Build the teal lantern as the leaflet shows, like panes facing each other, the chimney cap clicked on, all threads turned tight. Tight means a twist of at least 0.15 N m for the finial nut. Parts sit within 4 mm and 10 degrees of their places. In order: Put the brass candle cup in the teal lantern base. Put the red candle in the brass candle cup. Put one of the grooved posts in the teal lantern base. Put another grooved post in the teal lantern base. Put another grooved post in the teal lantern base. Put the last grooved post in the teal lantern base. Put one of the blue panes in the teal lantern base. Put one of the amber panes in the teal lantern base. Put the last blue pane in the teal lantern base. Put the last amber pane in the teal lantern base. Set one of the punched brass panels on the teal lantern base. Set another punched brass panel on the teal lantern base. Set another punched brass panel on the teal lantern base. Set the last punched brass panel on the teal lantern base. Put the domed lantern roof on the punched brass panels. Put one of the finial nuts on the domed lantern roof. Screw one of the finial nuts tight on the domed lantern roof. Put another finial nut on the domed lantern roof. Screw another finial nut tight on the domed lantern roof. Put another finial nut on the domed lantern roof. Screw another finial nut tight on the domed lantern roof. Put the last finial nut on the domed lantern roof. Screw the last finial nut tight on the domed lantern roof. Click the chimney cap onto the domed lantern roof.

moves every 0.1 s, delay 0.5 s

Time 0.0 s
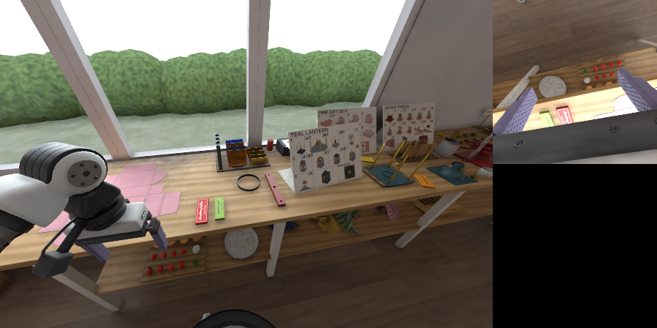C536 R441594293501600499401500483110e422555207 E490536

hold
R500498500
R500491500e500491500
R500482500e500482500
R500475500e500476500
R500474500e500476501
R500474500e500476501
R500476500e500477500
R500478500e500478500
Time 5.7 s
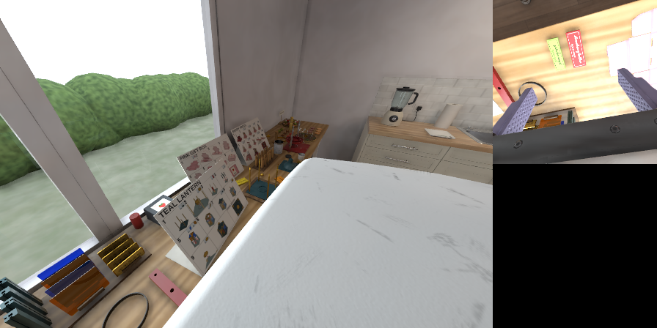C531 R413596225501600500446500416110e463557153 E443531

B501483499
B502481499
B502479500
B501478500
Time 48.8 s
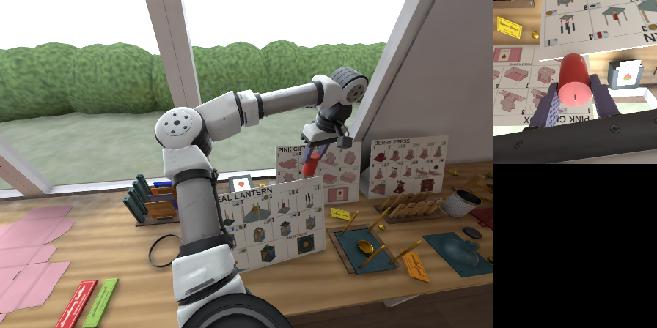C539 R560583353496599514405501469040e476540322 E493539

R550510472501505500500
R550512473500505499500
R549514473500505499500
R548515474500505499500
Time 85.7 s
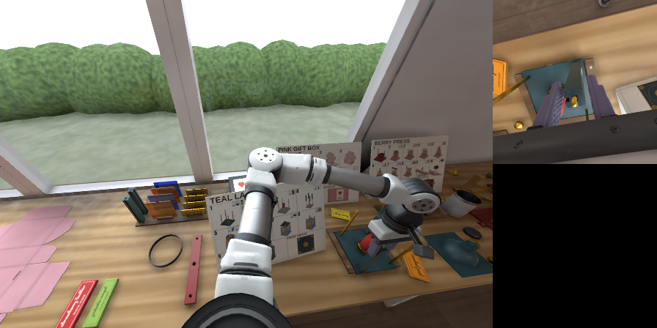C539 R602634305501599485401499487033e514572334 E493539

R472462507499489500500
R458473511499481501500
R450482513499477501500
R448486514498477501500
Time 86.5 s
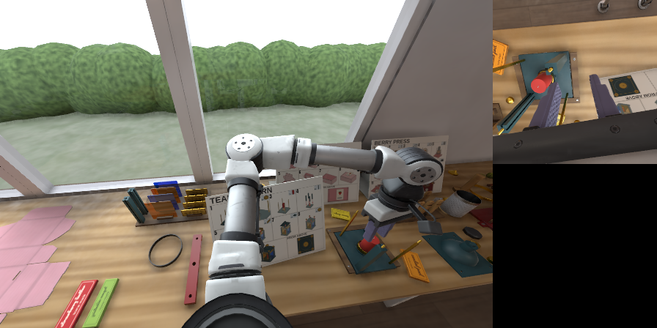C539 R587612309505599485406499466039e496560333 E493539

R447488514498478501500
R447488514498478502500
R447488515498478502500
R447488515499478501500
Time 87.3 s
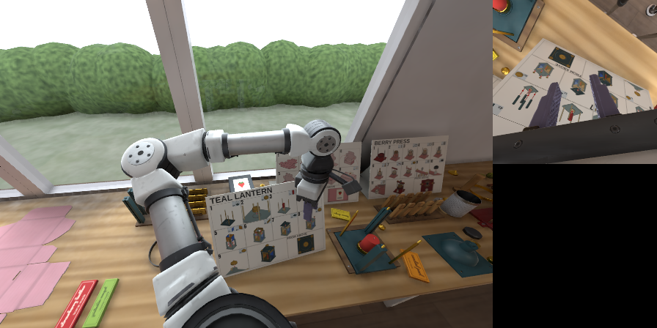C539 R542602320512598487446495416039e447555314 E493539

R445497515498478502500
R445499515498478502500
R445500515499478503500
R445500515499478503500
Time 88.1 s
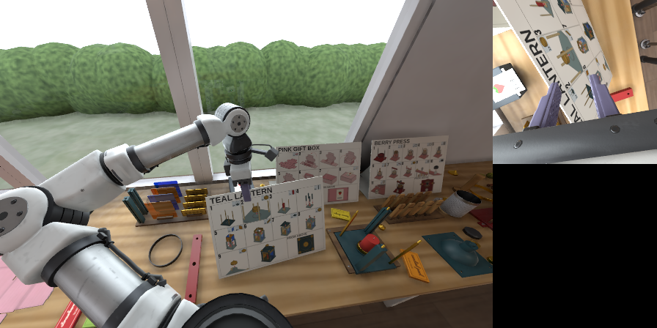C539 R497597332515599492508491401039e421557280 E493539

R445504514499478503500
R444506515499478503500
R445509515499478503500
R445511515499478503500
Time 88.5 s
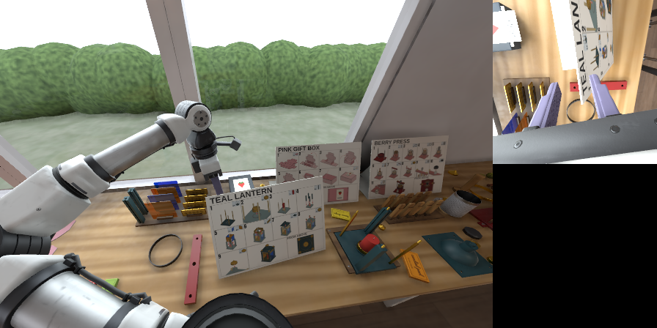C539 R474597339515599495539490409039e416557269 E493539

R446512514500478503500
R446513514500478503500
R446513515499478504500
R447513515499478504500
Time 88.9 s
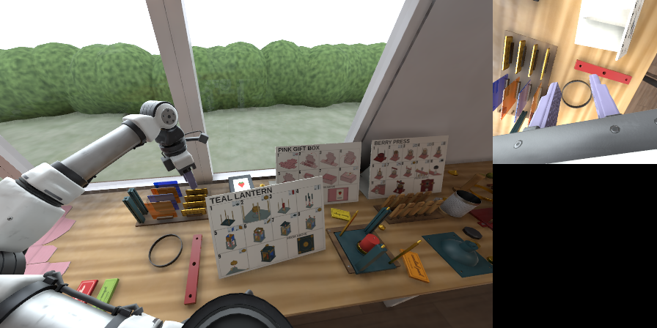C539 R451600345512599498567490426039e415558263 E493539

R447513515499478503500
R446513515500478503500
R446513515500478503500
R447513515499479504500
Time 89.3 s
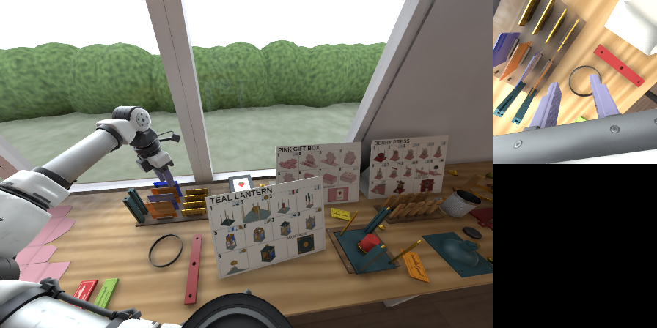C539 R431605350510600499585492448039e414558261 E493539

R449513514499479504500
R453513513500481503500
R465514510500486502500
R480514507500491502500
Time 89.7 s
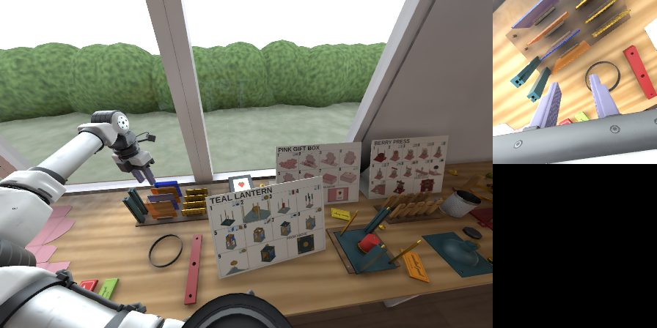C539 R406611356505600500598495481039e415561267 E493539

R492509505
hold
R500500501
hold
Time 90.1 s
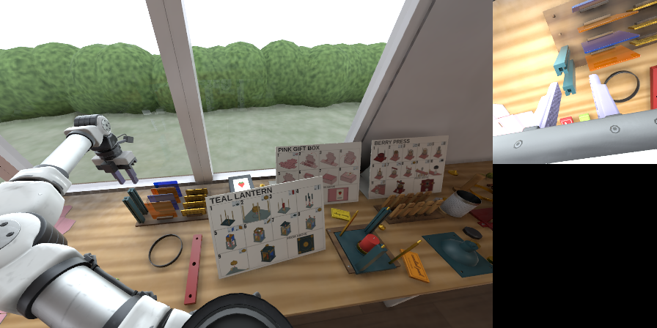C539 R386616361502600499600498508039e418564277 E493539

R500501500500500500496
R500508500
R500516500
R500521500
R500522500
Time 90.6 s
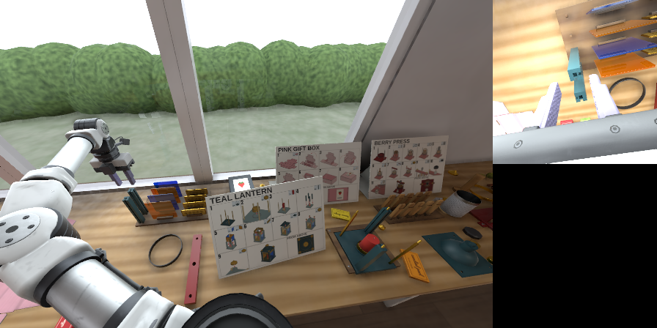C539 R384619362500600499599500512039e418565279 E493539

R500523500
R500522500
R500520500
R500517500
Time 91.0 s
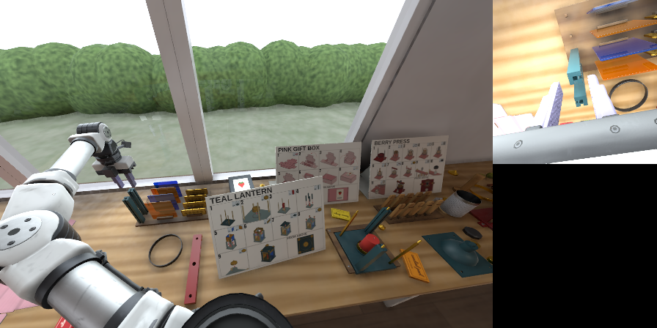C539 R384624362501600499599500512035e417568279 E493539

R499510500
hold
hold
R500500500500500500464
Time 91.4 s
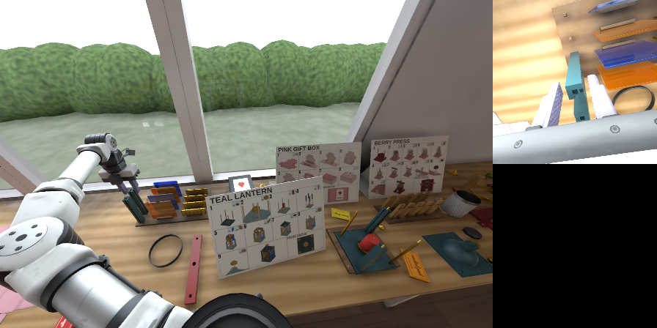C539 R384633362501600499599500512035e417572278 E493539

hold
hold
hold
hold
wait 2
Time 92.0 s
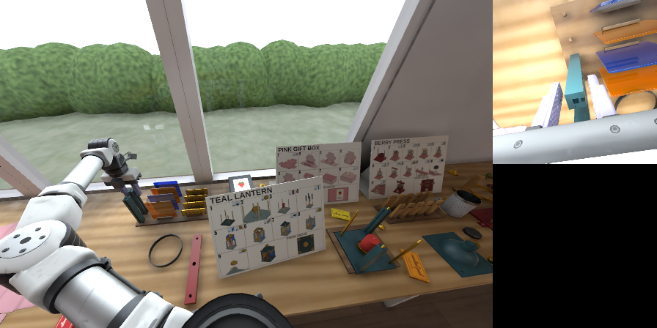C539 R384636362501600499599500512035e417573278 E493539

hold
R500488500
R500474500
R501458499
R501448500
R501443500
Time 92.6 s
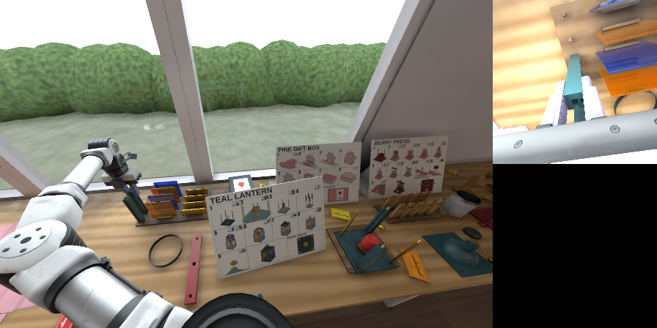C539 R384636362501600499599499512020e417573278 E493539

R502442500
R508443499
R517446498
R530454496
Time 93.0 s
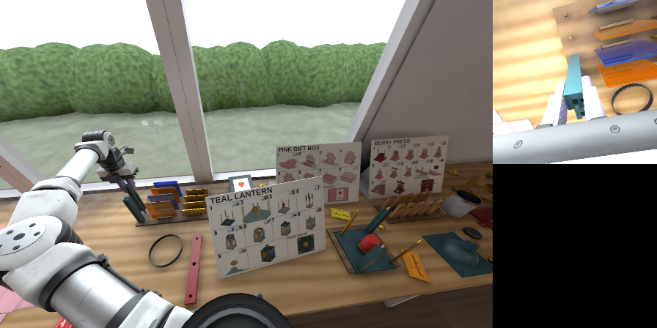C539 R384624361501600499599500512020e418566278 E493539

R541464495
R549475494
R554483493500500499500
R557487493
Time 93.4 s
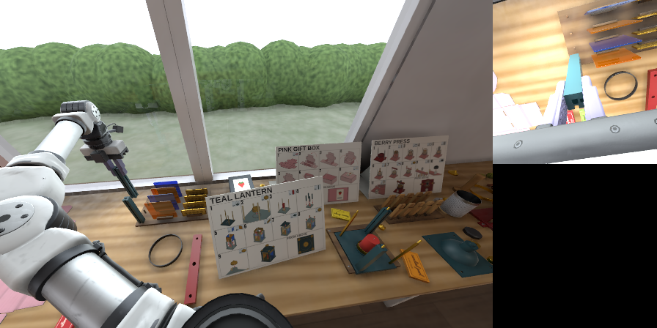C539 R386600361500600499599500512020e421554280 E493539

R557487493
R557487493
R557488493
R557488493
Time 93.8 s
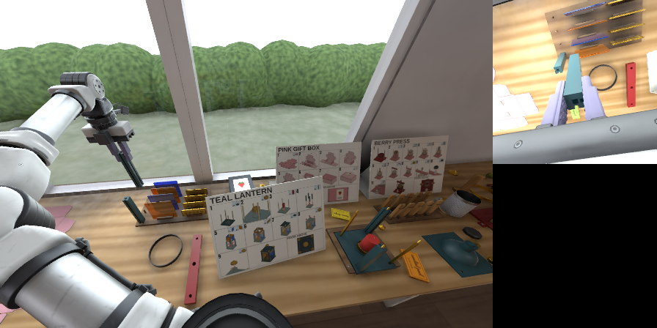C539 R404586359500600499599500512020e421546273 E493539

R557488493e504496504
R558487493e504498508
R557487493
R557487493e507495513
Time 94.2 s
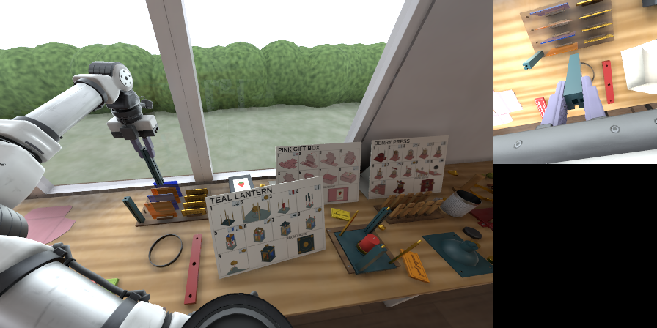C539 R424581357500600499599500512020e422542269 E493539

R557488492e507500518
R557488493e511496519
R557488493e515491519
R558489492e514498525
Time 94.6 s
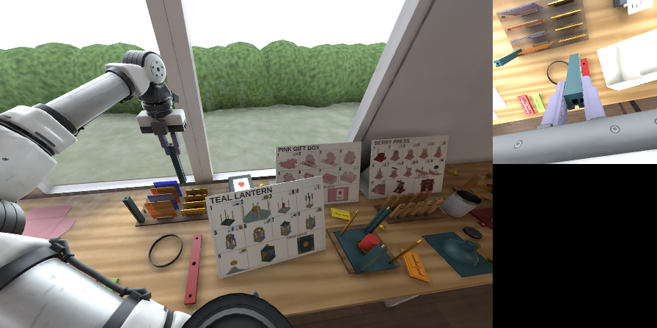C539 R451574353500600499599500512020e425538271 E493539

R558492492e516498527
R557495493e519495526
R558496493e521499531
R558498492e523500531
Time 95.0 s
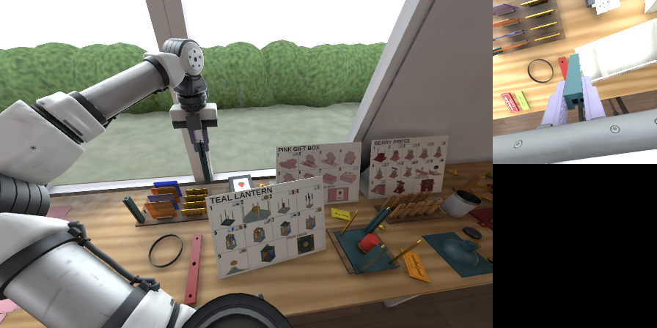C539 R474569350500600499599500512020e430535279 E493539

R558500493e527502533
R558500492e530502533
R558500492e533500531
R557500492e537503532
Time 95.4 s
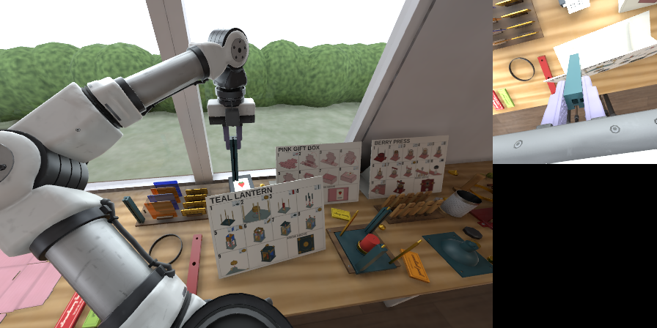C539 R498566347499600499599501512020e438534291 E493539

R558500493e540502530
R558500493e543499525
R558501492e546504526
R557505491e546507524
